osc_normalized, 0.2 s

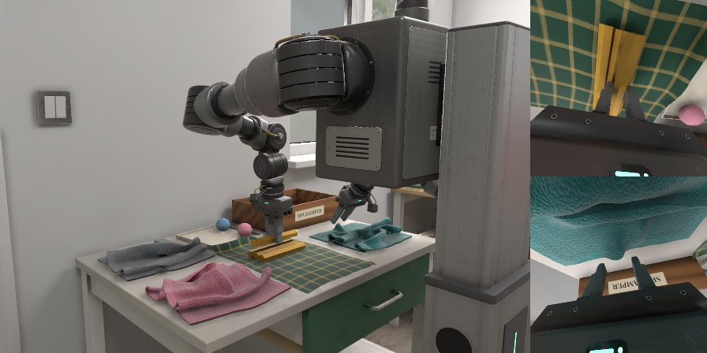R 490 -352 44, 57 0 -82, -1 100 0, 45. L 469 -38 46, 0 -7 -100, 100 2 0, 22. Base. Camera -420 796 410, 74 -66 -15, -67 -74 0

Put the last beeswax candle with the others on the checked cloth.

[0.000, 0.000, 0.000, 0.000, 0.000, 0.000, 0.18, 0.002, -0.001, -0.015, 0.001, 0.000, 0.013, 0.97, 0.000, 0.000, 0.000]
